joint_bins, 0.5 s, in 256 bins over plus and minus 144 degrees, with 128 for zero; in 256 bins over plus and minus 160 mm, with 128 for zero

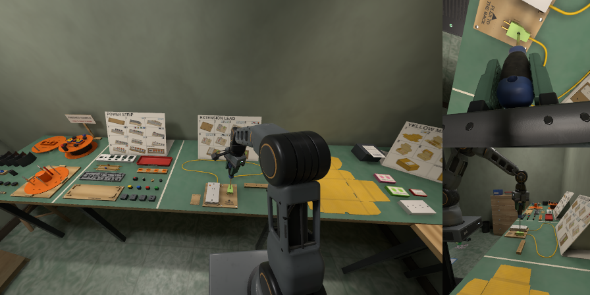R joints -7 23 102 11 59 62, 495 84 197, -8 15 -98, 88 48 0, 31. Torso joints 508. Base. Camera 24 162 745, 75 -4 -65, -6 -100 0

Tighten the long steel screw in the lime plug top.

128 124 133 128 119 173 59 128 128 128 128
